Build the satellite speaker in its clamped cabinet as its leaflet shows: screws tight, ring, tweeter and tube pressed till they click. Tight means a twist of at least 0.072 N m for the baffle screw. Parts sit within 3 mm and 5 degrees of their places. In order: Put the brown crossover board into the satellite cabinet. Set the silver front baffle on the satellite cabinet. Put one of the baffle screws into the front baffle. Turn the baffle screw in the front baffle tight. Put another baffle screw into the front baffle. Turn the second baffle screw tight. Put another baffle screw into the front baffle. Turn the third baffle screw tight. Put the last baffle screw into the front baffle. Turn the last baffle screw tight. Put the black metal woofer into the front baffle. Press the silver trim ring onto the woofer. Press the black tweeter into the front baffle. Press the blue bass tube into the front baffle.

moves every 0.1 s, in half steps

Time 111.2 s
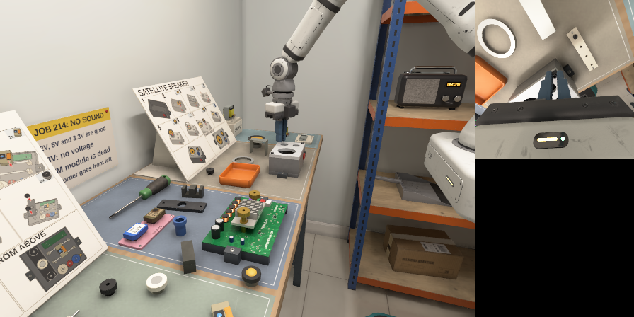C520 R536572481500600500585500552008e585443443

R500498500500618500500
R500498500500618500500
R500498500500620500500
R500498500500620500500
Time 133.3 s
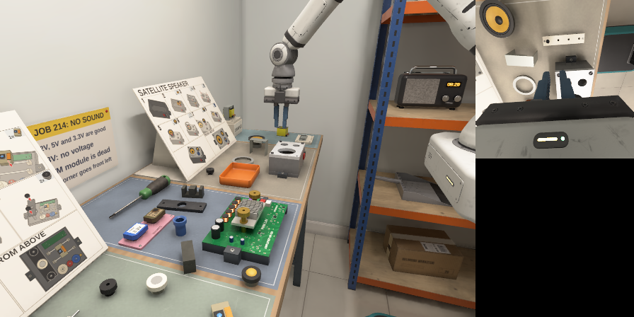C520 R537561487500600500595500468017e589440443

R502508541500402500500
R503516539501402502500
R502526532503400501500
R501532526502400499500
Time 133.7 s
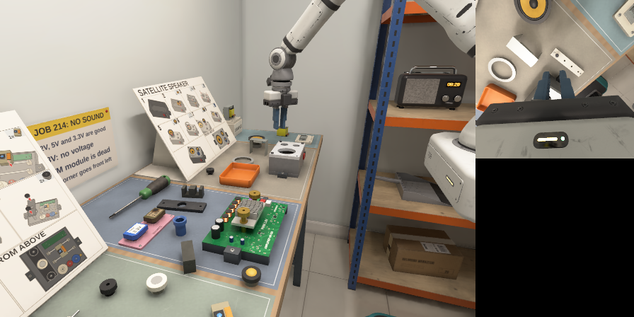C520 R537566496500600500587500549017e588444448

R500538520500402500500
R500540513500404500500
R500540509501410502500
R500542504501422502500
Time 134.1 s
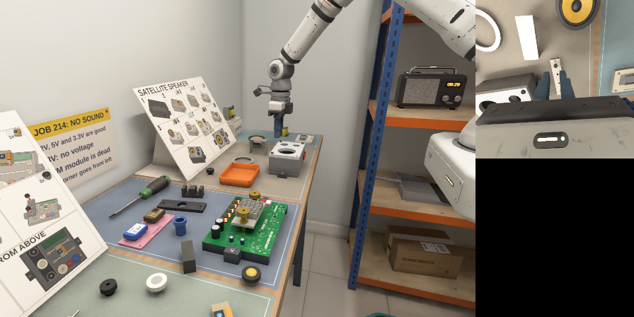C520 R537574499500600500536501593017e586450452

R502540504502452499500
R501534502502480499500
R499520498
hold
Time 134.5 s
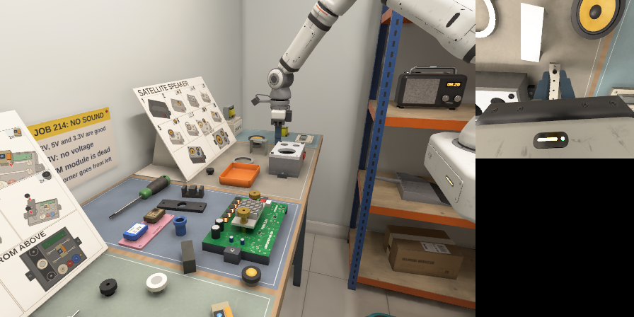C520 R537581499500600500521500598017e583454454

hold
hold
R500506500
R501514502
R501518502
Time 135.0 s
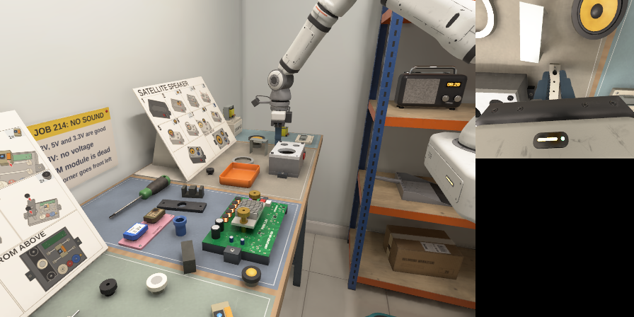C520 R537582499500600500521500598017e583455455

R500518500
R502512499
R500506500500500500484
R500502500
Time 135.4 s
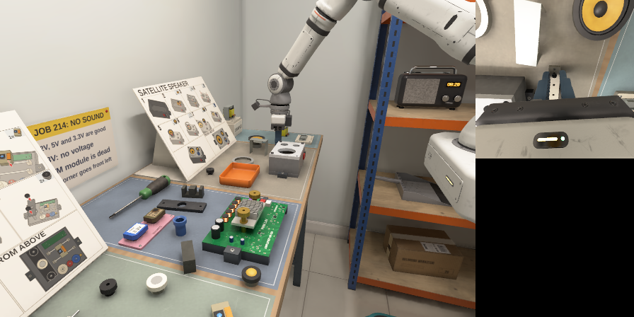C520 R537585499500600500521500598017e582457456

hold
hold
hold
hold
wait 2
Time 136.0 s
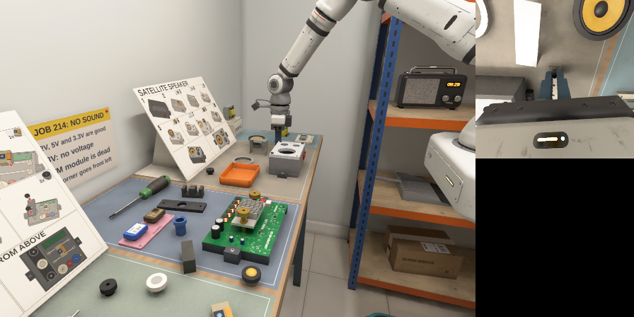C520 R537585499500600500521500598008e582457456

R500480500500496500500
R500458500500488500500
R502438495500460500500
R504430489500428500500
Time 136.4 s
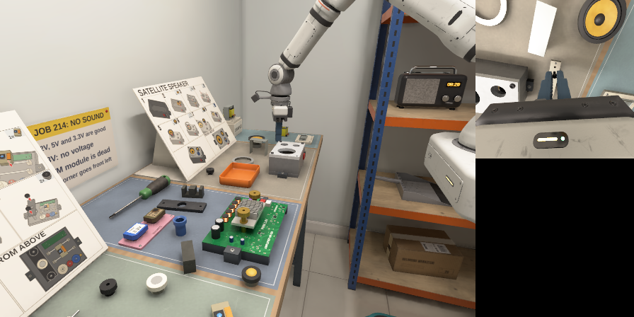C520 R537575499500600500499500600008e584452453

R504434471500410500500
R507446450500402500500
R510468431500398500500
R510486422500398500500
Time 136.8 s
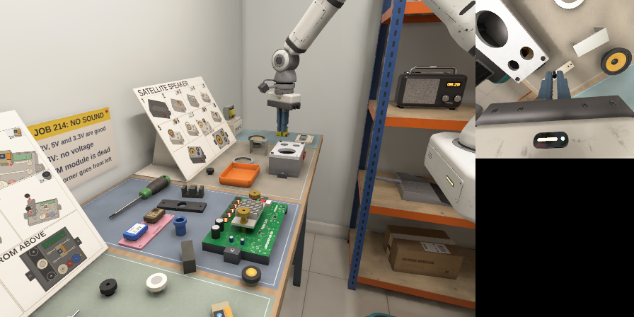C520 R539565487500600500432499573008e589442445

R510498418500398500500
R510500418500398500500
R513500419500400500500
R513500419500400500500
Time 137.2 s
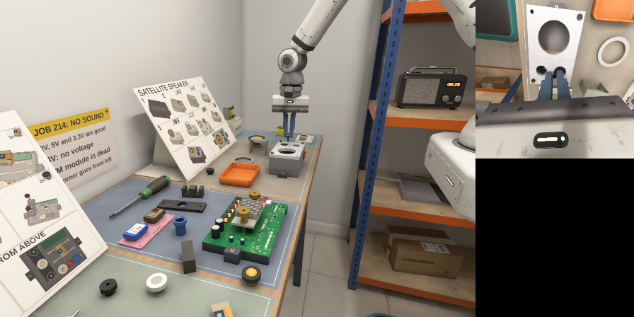C520 R541565469500600501400500506008e590435436

R510500418500398500500
R510500418500400500500
R511498424500406500500
R510500433497418499500
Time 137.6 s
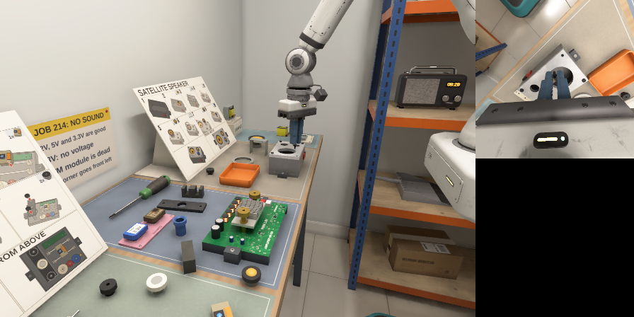C520 R543565452500600501422500438008e591431427

R507504448497444499500
R504506463500472500500
R504504480500488500500
hold
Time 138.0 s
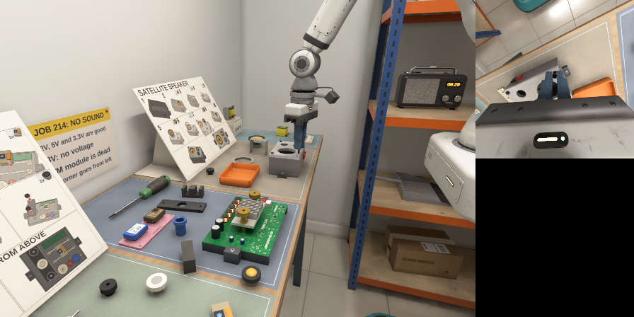C520 R544566445500600500436500423008e590430423

hold
hold
hold
R498500501
R496504500
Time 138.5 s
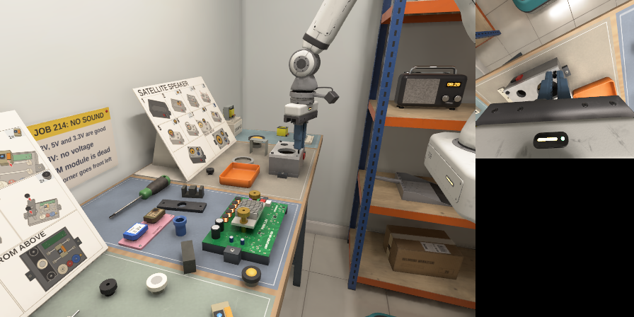C520 R544567446500600500436500423008e590430423

R494506501
R494504501
R498506501
R500508500
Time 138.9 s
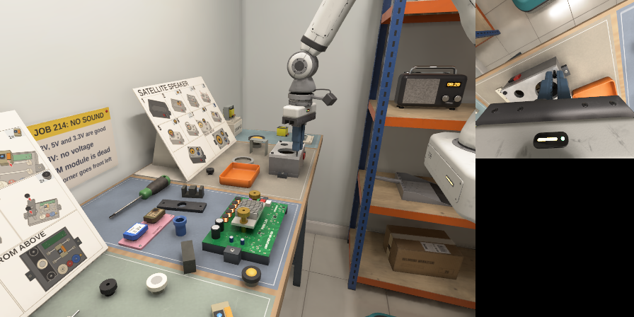C520 R543568446500600500436500423008e589431423

R500510500
R500510500
R502510499
R502510499
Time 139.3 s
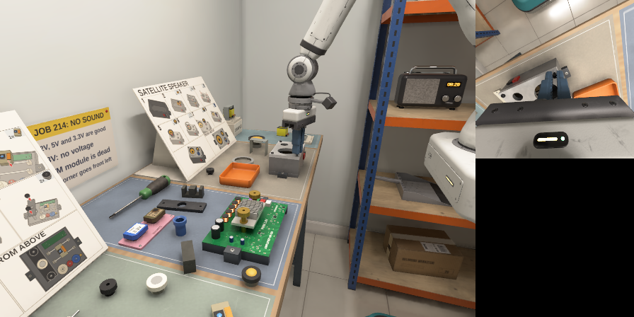C520 R543570446500600500436500423008e587432424

R500510500
R500510500
hold
R500504500
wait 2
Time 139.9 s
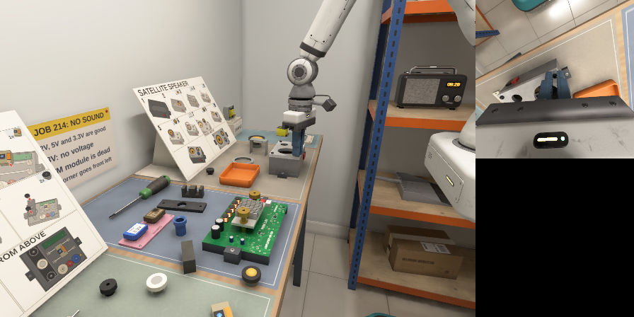C520 R543571446500600500436500423008e586433425

R500504500500526500500
R500504500500554500500
R500504500500584500500
R500504500500606500500
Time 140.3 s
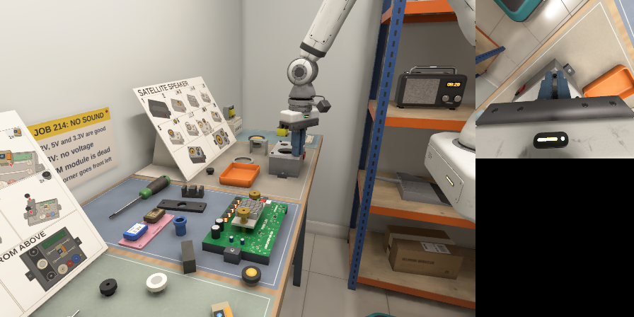C520 R543571446500600500412500452008e586433425

R500504500500616500500
R500502500500620500500
R500502500500620500500
R500502500500620500500
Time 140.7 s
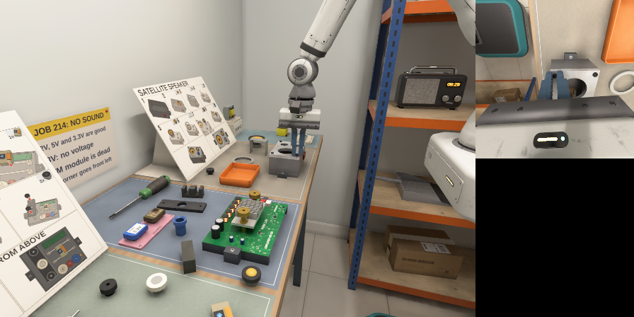C520 R543571446500600501407499537008e586433424

R500502500498620501500
R500502500497620499500
R500502500499620498500
R500502500500618500500
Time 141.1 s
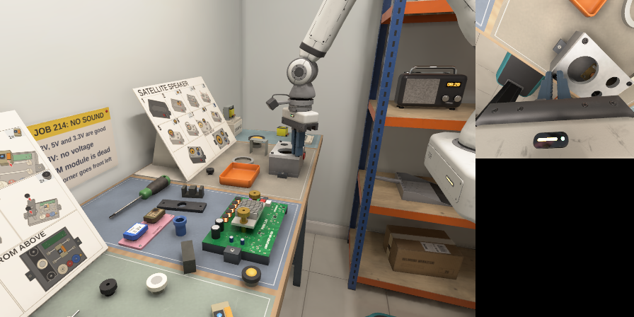C520 R543571446500600500470500595008e586433425

R500502500500618500500
R500502500500620500500
R500502500500620500500
R500502500498620501500
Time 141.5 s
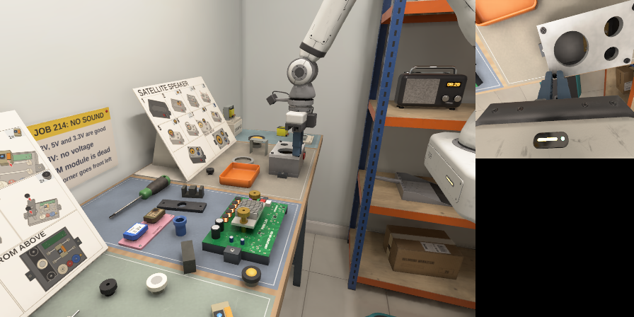C520 R543571446500600501555500583008e586433425

R500502500498620501500
R500502500500618500500
R500500500499618498500
R500500500498620501500
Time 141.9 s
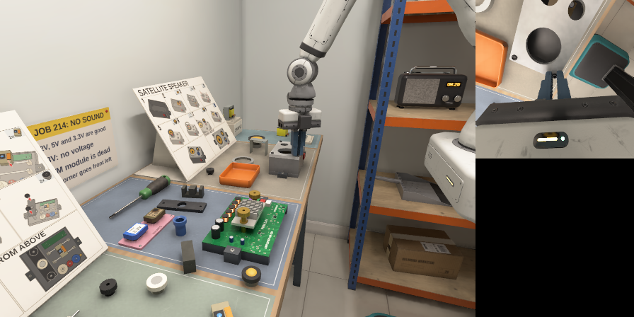C520 R543572446500600500600500509008e586433425

R500500500500620500500
R500500500500618500500
R500500500500618500500
R500500500500618500500
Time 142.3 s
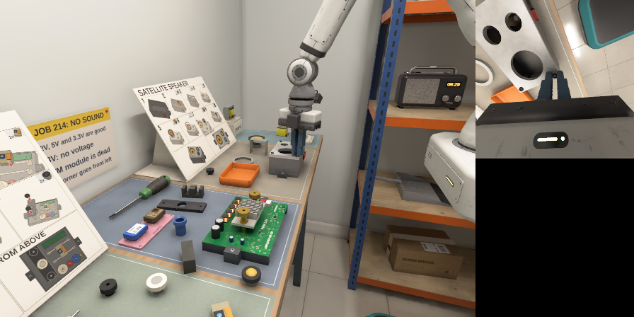C520 R543572446500600500569500428008e586433425

R498500501500618500500
R498500501500614500500
R498500501500594500500
R498500501500564500510
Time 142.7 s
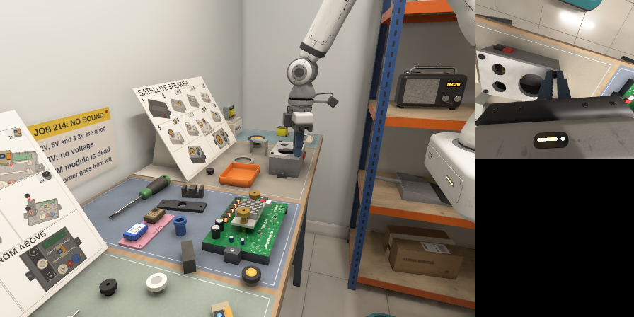C520 R543572446500600500496500400008e586433425

R498500501500512500507
R498500501500462500500
R498500501501418502500
R500500500500392500500
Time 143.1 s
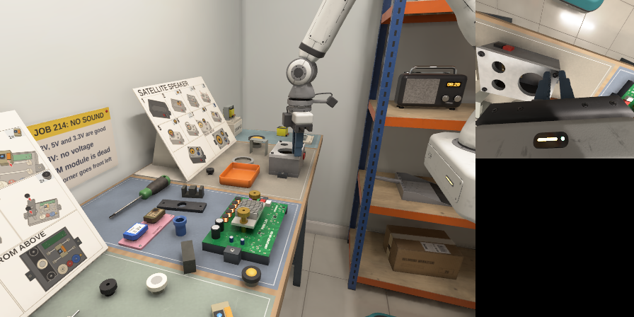C520 R543572446500600500516500401015e586433425

R502498499500384500500
R500500500500382500500
R500500500500382500500
R500500500500382500500
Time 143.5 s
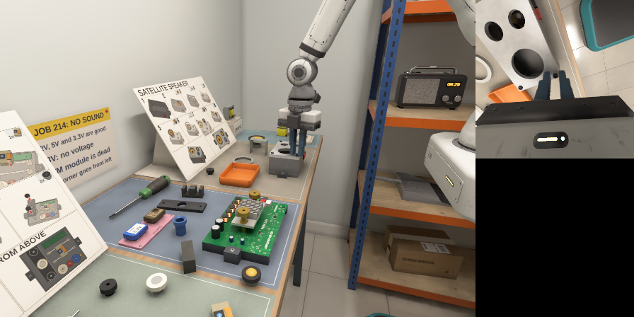C520 R543572446500600500586500449015e586433425

R500500500500380500500
R502500499500380500500
R502500499500382500500
R500498500500382500500
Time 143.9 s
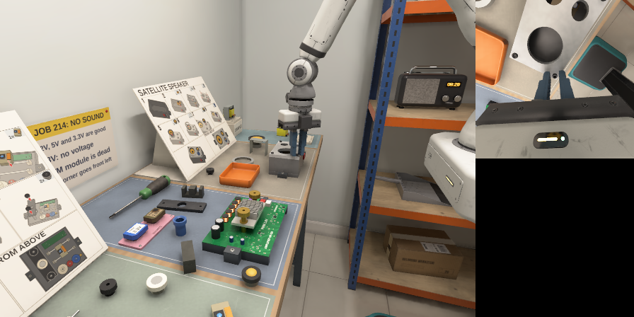C520 R543572446500600500593500536015e586433425

R500498500500382500500
R500500500500382500500
R500500500500382500500
R501500502500382500500
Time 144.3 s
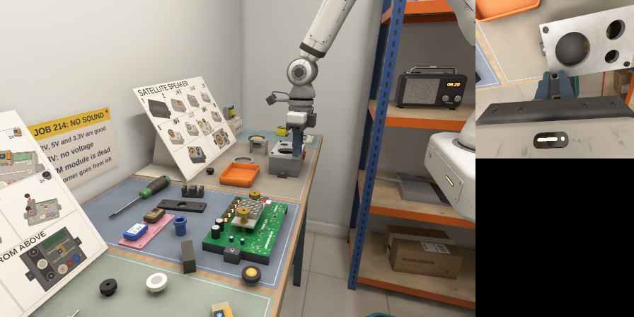C520 R543572446500600500531500595015e586433425

R501500502500380500500
R500500500500380500500
R500500500501382502500
R500500500501382502500
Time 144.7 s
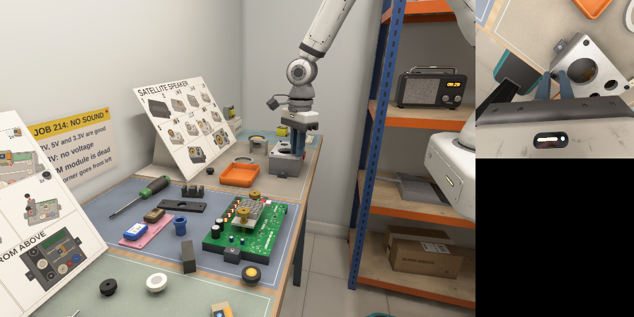C520 R543572446500600500446500584015e586433425

R502498499500382500500
R500500500502382499500
R500500500501382502500
R500500500500382500500
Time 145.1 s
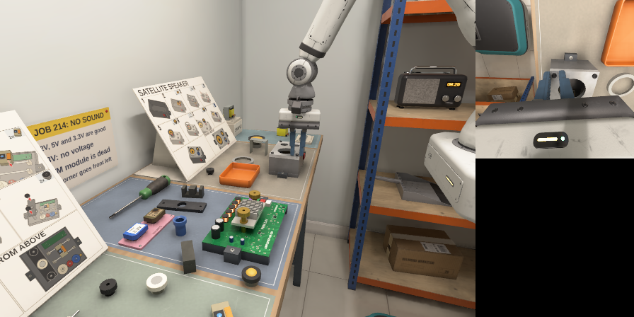C520 R543572446500600500401500511015e586433425

R500498500500380500500
R500500500500384500500
R500500500501406502500
R500500500501434502492
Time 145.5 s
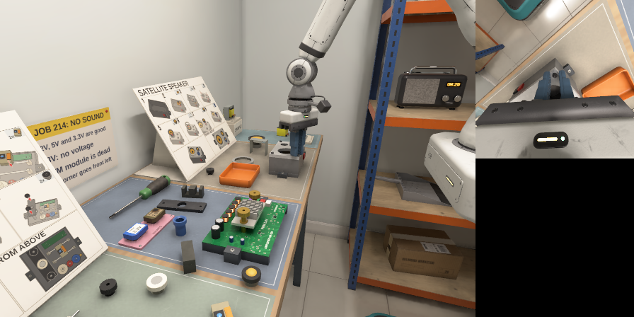C520 R543572446500600500424500435015e586433425

R502498499500464500500
hold
R500500500
hold
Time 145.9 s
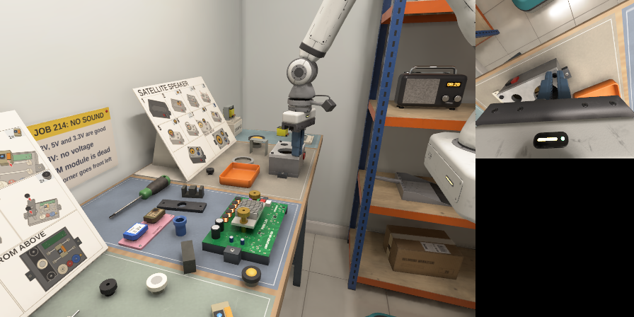C520 R543572446500600500436500423008e586433425

R500500500500500500497
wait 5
R500502500
hold
hold
R500502500500526500500
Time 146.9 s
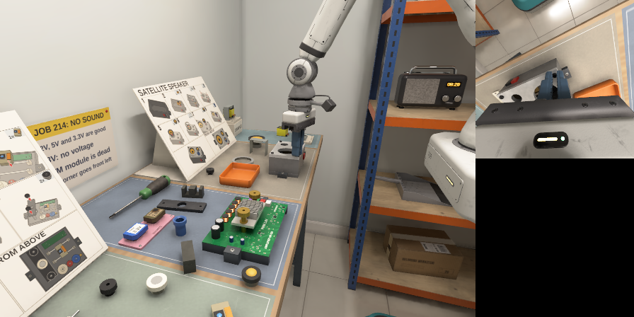C520 R543572446500600500434500425008e586433425

R500502500500554500500
R500502500500584500500
R500502500500606500500
R500502500500616500500
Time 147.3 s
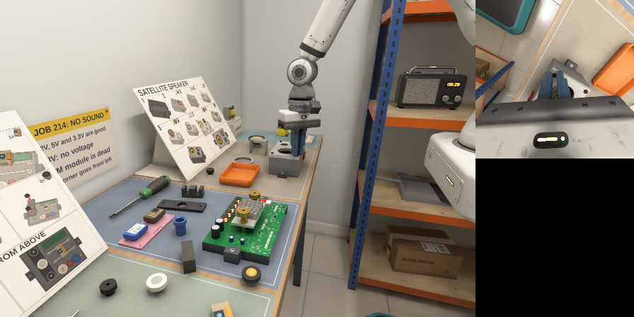C520 R543572446500600500402500481008e586433425

R500502500500620500500
R500502500500620500500
R500502500500620500500
R500502500498620501500
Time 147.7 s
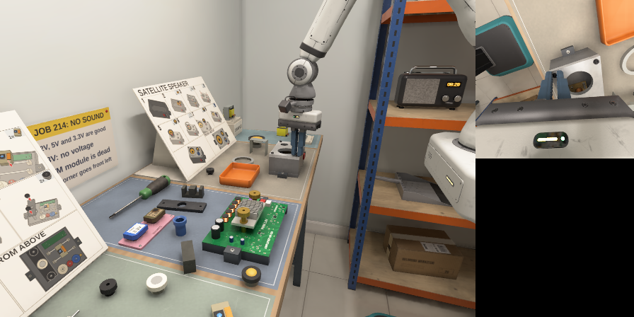C520 R543572446500600500417500556008e586433425

R498502501498620501500
R498502501499620498500
R498502501499620498500
R498502501500620500500
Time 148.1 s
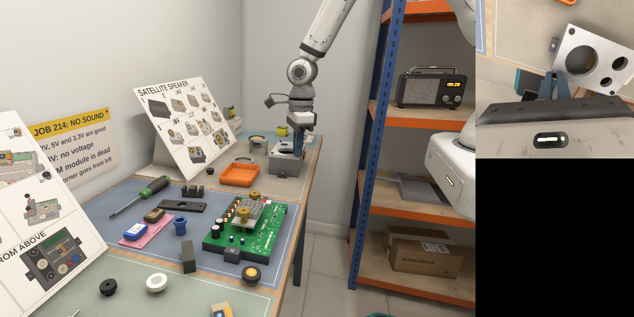C520 R543572446500600500503500600008e586433425

R498502501500620500500
R498502501500620500500
R498502501500620500500
R499502503500620500500
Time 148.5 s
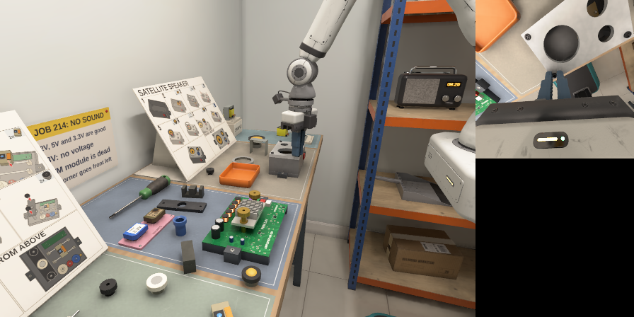C520 R543572446500600500580500560008e586433425

R499502503500620500500
R499502503500618500500
R499502503500618500500
R499502503500620500500
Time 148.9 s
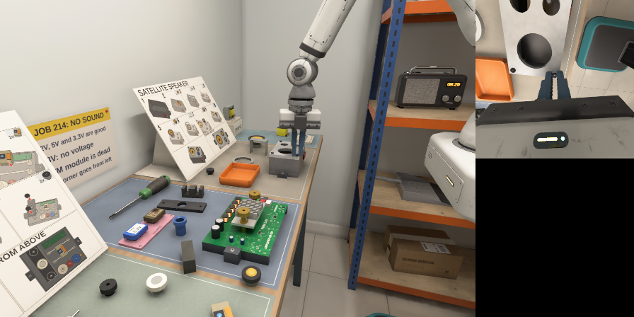C520 R543572446500600500597500476008e586433425

R499502503500620500500
R499502503500620500500
R501502502500620500500
R501502502500620500500
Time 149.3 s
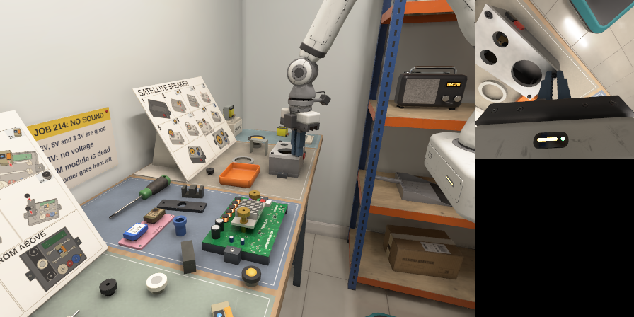C520 R543572446499600500542500409008e586433425

R501502502499616498500
R501502502499594498500
R501502502502564499507
R501502502502512499500
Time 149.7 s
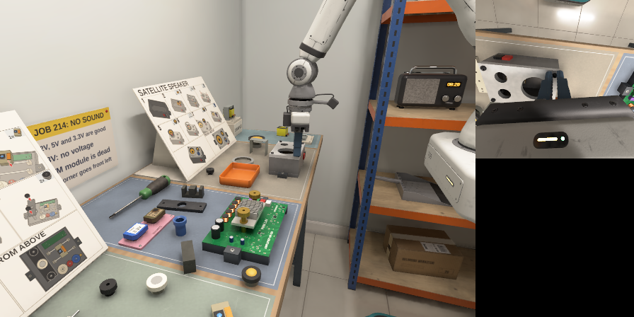C520 R543572446500600500485500401008e586433425

R501502502500462500500
R501502502500420500500
R500500500500394500500
R499498498500384500500
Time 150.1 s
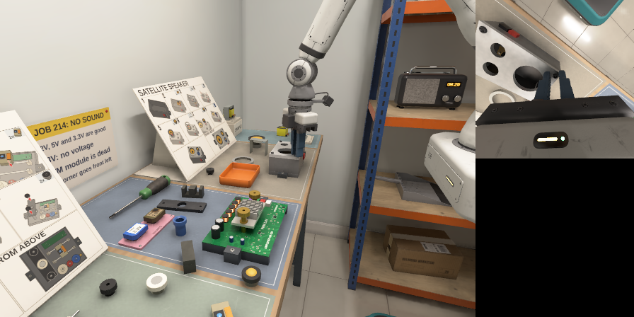C520 R543572446500600500546500411015e586433425

R500498500501382502500
R500500500501380502500
R502500499500382500500
R500500500500382500500
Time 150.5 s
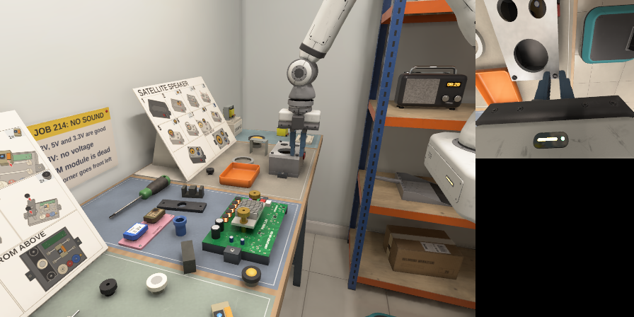C520 R543572446500600500598500480015e586433425

R500500500500382500500
R500500500500382500500
R500500500500380500500
R500498500500380500500
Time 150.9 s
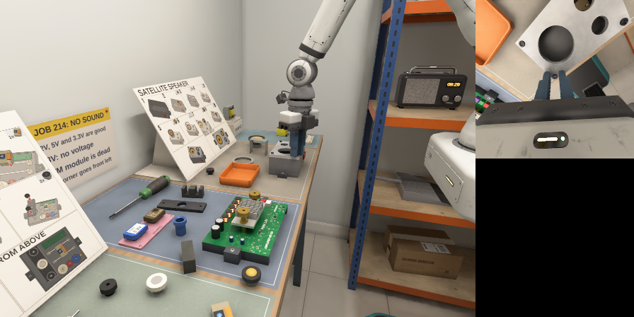C520 R543572446500600500577500564015e586433425

R502498499500382500500
R500500500501382502500
R500500500501382502500
R500500500500382500500
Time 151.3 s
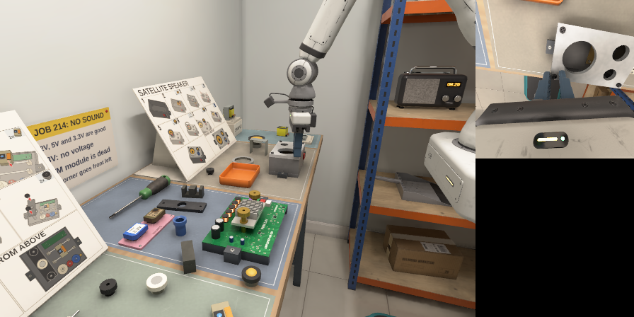C520 R543572446499600500510500600015e586433425

R500500500500382500500
R500500500500382500500
R502500499503380501500
R502500499501380502500
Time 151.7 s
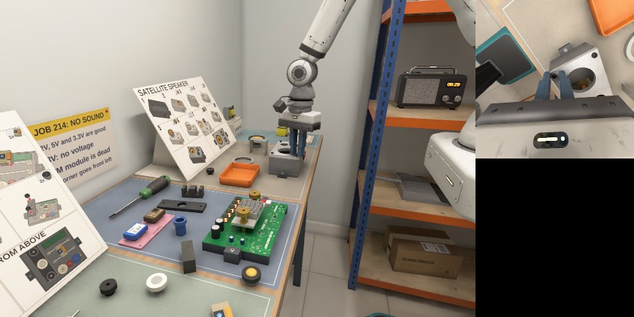C520 R543572446500600500421500561015e586433425

R500498500500382500500
R499498503500382500500
R500500500500382500500
R502500499501382502500
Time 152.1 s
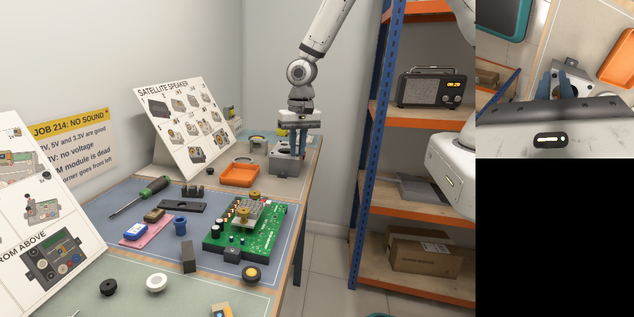C520 R543572446500600500403500478015e586433425

R500500500501386502500
R500500500500406500500
R500500500500432500492
R500500500500464500500
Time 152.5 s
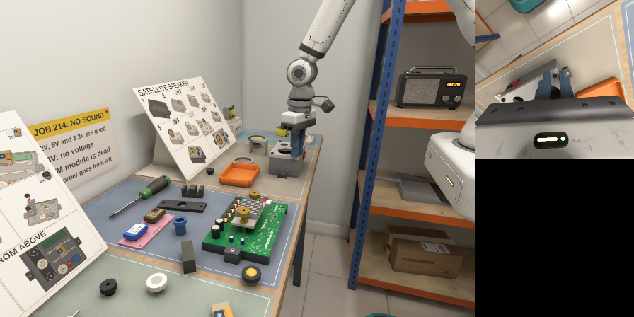C520 R543572446500600500434500425014e586433425

R500498500500488500500
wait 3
R500500500500500500497
hold
hold
R500500500500526500500
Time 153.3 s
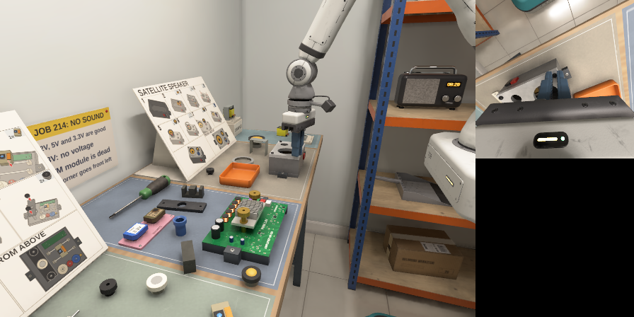C520 R543572446500600500434500425008e586433425

R500500500500554500500
R500500500500584500500
R500500500500606500500
R500500500500616500500
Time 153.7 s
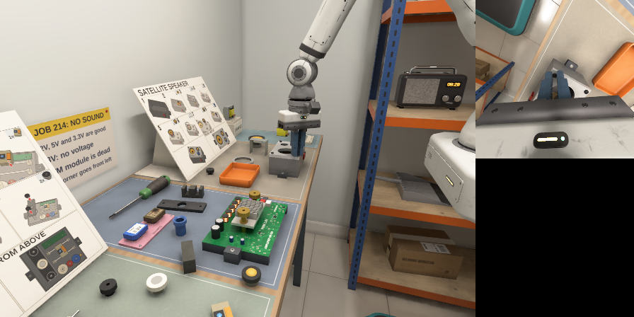C520 R543572446500600500402500482008e586433425

R500500500500618500500
R500500500500618500500
R500500500500618500500
R500500500500620500500
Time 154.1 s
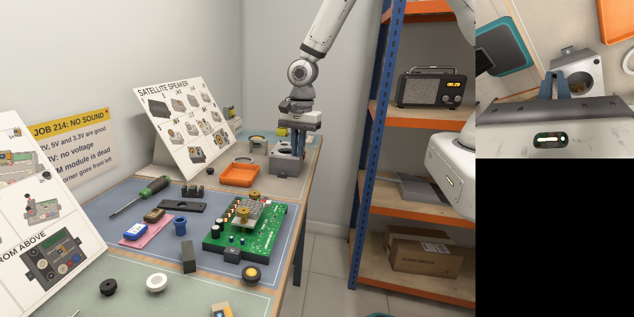C520 R543572446500600500424499565008e586433425

R498500501499620498500
R498500501499618498500
R498500501500618500500
R498500501501618502500
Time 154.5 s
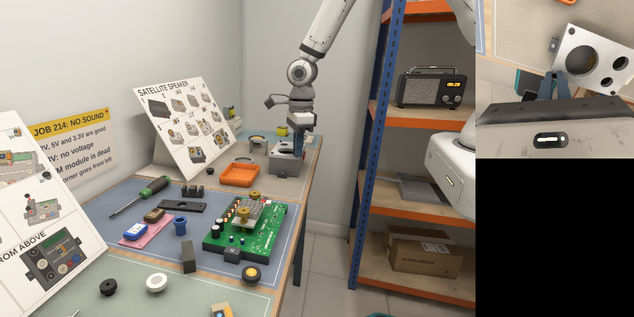C520 R543572446500600500503500600008e586433425

R498500501500620500500
R498500501500620500500
R498500501500618500500
R499500503500618500500
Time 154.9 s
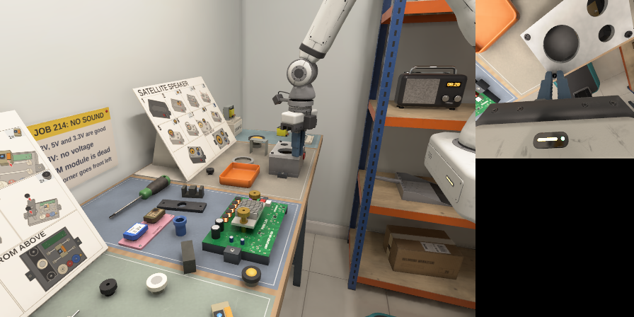C520 R543572446500600500580500560008e586433425

R499500503500618500500
R499500503500618500500
R499500503500620500500
R499500503500620500500
